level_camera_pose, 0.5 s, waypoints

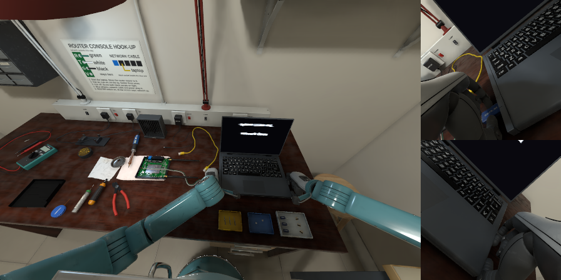R 343 591 262, 0 100 0, 8 0 100, 10, tips 15 27 107, 17 68 108, 6 35 76. L 15 595 284, 5 100 2, 7 1 -100, 3, tips 14 -33 106, 19 -60 109, 6 -41 64. Base. Head 3 47. Camera 1342, 0 73 69, 100 0 0
R586648316500600500508500600010t500500500i500500500m500500500 L504649321505600502507501400003t500500500i500500500m500500500 B500500500 E500500

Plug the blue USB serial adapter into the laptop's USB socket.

R584648315500600500506500600010t502500499i500499500m500500499 L502649321505600501506501400000t506483490i503518488 E499500
